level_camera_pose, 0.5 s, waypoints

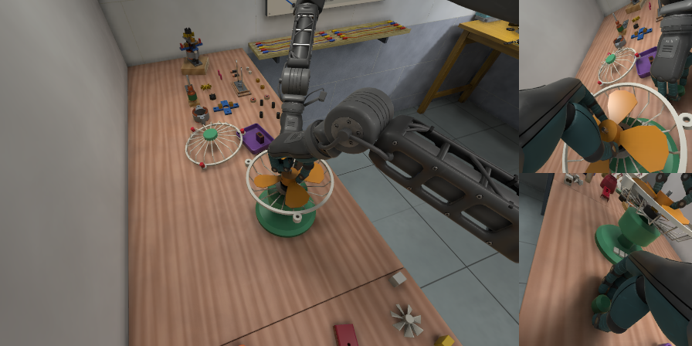R 94 543 521, 1 100 -1, -18 0 -98, 31, tips 15 24 124, 24 70 125, 7 70 125, -10 40 66. L 60 404 341, 1 100 0, 82 -1 -58, 20, tips 14 -22 124, 15 -68 125, 6 -45 63, -11 -43 56. Base. Camera 560, -1 76 64, 100 1 0
R523636380501600499482500402031t500500500i500500500m500500500r500500500 L515601335501600500582499442020t500500500i500500500m500500500r500500500 B500500500

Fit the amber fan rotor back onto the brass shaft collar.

R523636380501600499482500402017t500508500i500493500m500491500 L515595335501600500582499442034t501508500i501489500m500501506r500501505
